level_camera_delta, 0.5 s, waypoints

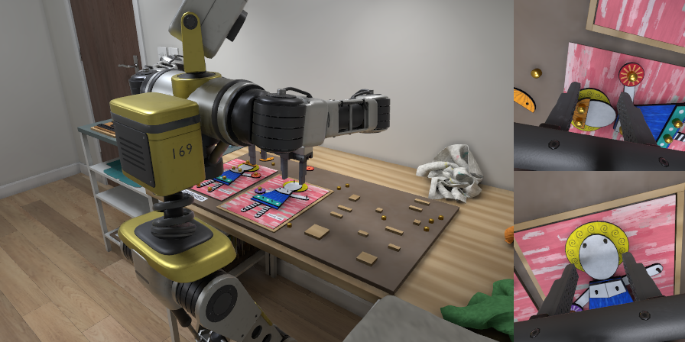R 98 500 1090, 0 100 0, 76 0 -66, 55. L -10 485 1228, 0 100 0, -66 0 -75, 46. Base. Camera 555, -1 40 92, 100 3 0

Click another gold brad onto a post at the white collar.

R567486506500500500477 L554499507 B500500500
